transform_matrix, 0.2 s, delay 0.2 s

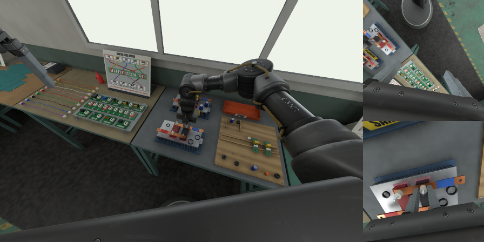R 553 -102 924, 0 0 -100, -44 -90 0, 21. L 400 321 1362, 0 0 -100, -22 98 0, 110. Base. Camera 124 -10 1533, 61 -8 -79, -14 -99 0
right matrix: 0.899 -0.437 0.002 0.553 -0.437 -0.899 0.002 -0.102 0.001 -0.003 -1.000 0.924; gripper: 0.021
left matrix: -0.976 -0.219 0.000 0.400 -0.219 0.976 0.004 0.321 0.000 0.004 -1.000 1.362; gripper: 0.110
base: 0.000 0.000 0.000

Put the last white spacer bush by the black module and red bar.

right matrix: 0.899 -0.437 0.002 0.553 -0.437 -0.899 0.002 -0.102 0.001 -0.003 -1.000 0.931; gripper: 0.027
left matrix: -0.976 -0.219 0.000 0.400 -0.219 0.976 0.004 0.320 -0.001 0.004 -1.000 1.362
